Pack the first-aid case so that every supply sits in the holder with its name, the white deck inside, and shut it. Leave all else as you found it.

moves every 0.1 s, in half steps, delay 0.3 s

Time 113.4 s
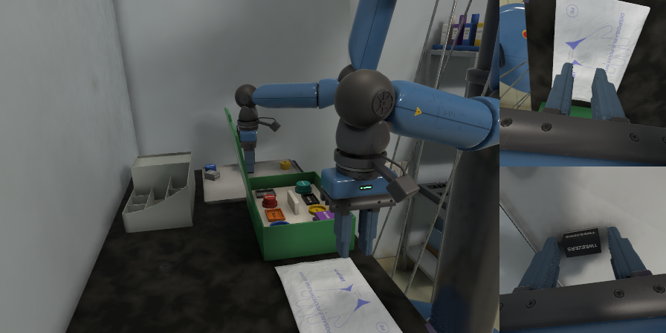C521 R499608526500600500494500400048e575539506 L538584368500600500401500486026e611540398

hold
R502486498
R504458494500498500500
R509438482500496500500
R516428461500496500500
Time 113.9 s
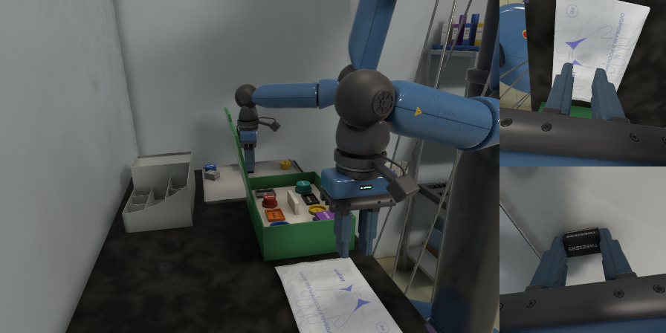C521 R499607526500600500494500400041e576539506 L538584368500600500401500486026e611540398

R525432441500494500500
R535448424500494500500
R538466412500494498500
R540480408498494498500
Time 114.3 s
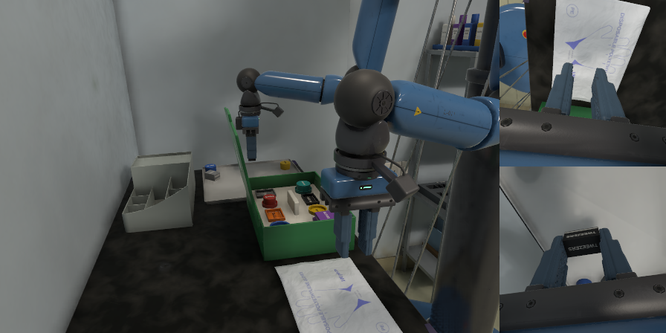C521 R503591516499600501498501400041e581540504 L538584368500600500401500486026e611540398

R540490406498494500500
R540498406500494500500
R542502406
R542502406498496500500
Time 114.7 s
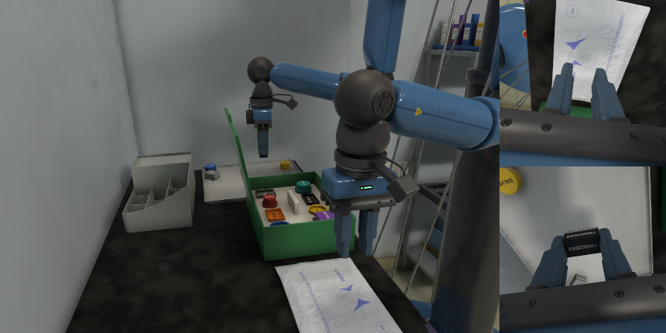C521 R511587498499600501502501400041e591540502 L538584368500600500401500486026e611540398

R540502404498494500500
R540502404498494498500
R542504406498494498500
R542508406498494500500
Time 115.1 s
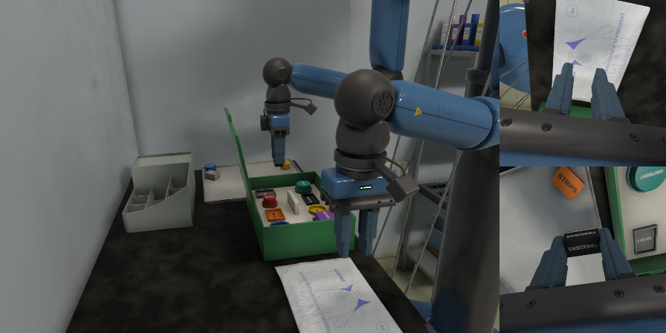C521 R522587475499600501507501400041e595540504 L538584368500600500401500486026e611540398

R538512410498494500500
R535516418
R527524435498496498500
R518530457
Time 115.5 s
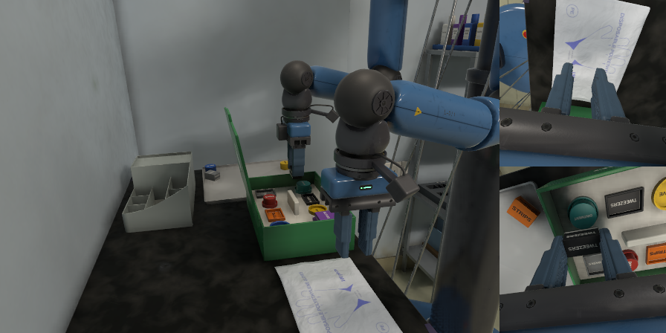C521 R530588457499600501511501401041e594540505 L538584368500600500401500486026e611540398

R509524478500498500500
R504510492
hold
hold
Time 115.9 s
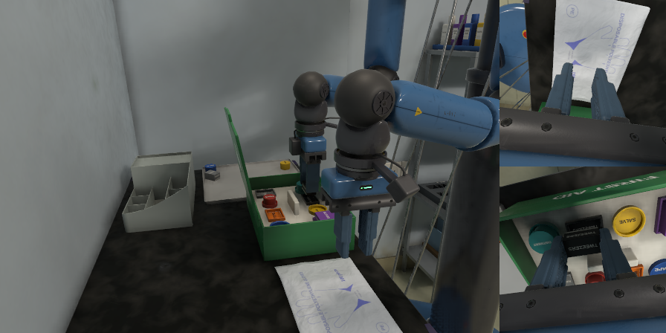C521 R534594447499600501513501401041e591540503 L538584368500600500401500486026e611540398

R500506500498500498500
R500512500496498498500
R502516500
R502516500
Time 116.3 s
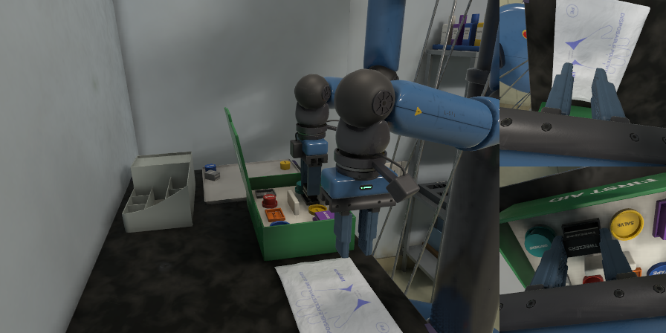C521 R535595447500600500513500401041e591540503 L538584368500600500401500486026e611540398

R500512500
R500508500
R500504500
hold
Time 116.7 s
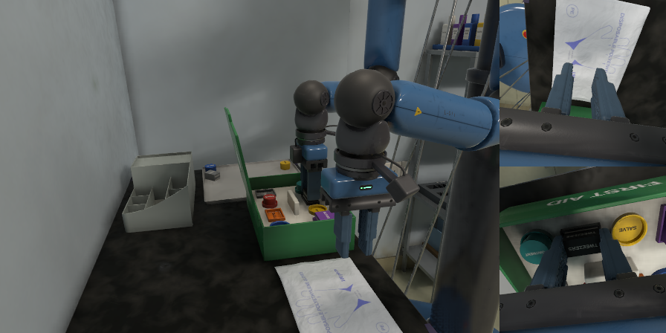C521 R535598447500600499514499401041e592540504 L538584368500600500401500486026e611540398

hold
R500502500500500500506
hold
hold
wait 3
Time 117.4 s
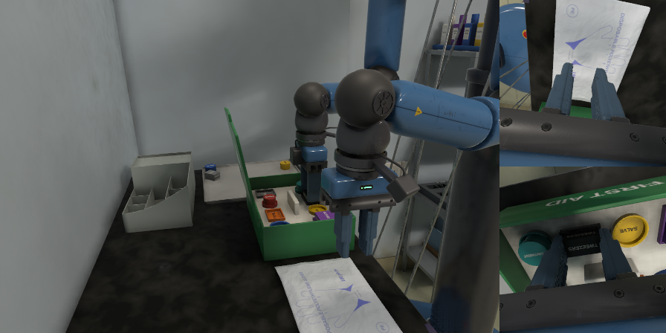C521 R535598447500600499514499401045e592540504 L538584368500600500401500486026e611540398

R500484502500502500500
R496458506500504500500
R479452523500510500500
R454466548500516500500
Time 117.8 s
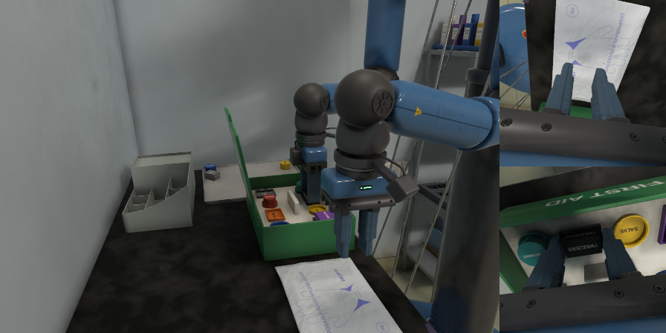C521 R535597447500600499513499401047e592540504 L538584368500600500401500486026e611540398

R437482565500520500497
R431494571502522500497
R429498573502524500500
R429500575502524502500
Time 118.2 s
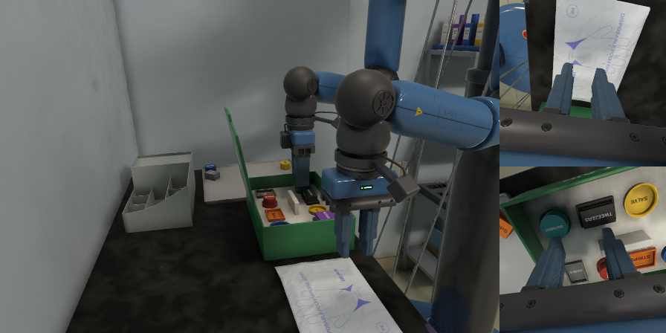C521 R526589456500600499502499400047e591540503 L538584368500600500401500486026e611540398

R427500573502522502500
R429500573502522500500
R429500573502522500500
R429500573502522502500
